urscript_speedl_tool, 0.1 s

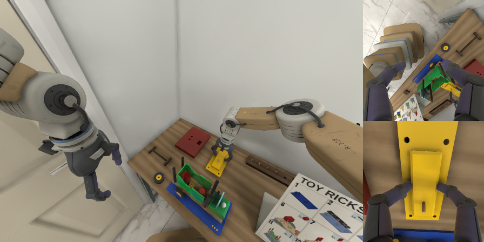R 226 622 393, 0 100 0, 81 0 -58, 41, tips 0 -27 145, 0 30 146. L -181 318 144, 1 100 1, -4 0 100, 65, tips 0 42 146, 0 -40 147. Base. Head -7 41. Camera 1414, 0 66 75, 100 0 0

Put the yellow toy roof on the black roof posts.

speedl(in_tool([-0.067, -0.009, -0.146, 0.03, -0.02, 0.80]), a=5) # right
rq_move(203) # right
set_thumb([0.000, 0.000, 0.000]) # right
set_index([0.000, 0.000, 0.000]) # right
speedl(in_tool([0.000, 0.000, 0.000, 0.00, 0.00, 0.00]), a=5) # left
rq_move(122) # left
set_thumb([0.000, 0.000, 0.000]) # left
set_index([0.000, 0.000, 0.000]) # left
set_base([0.000, 0.000, 0.00])
set_head([0.00, 0.00])
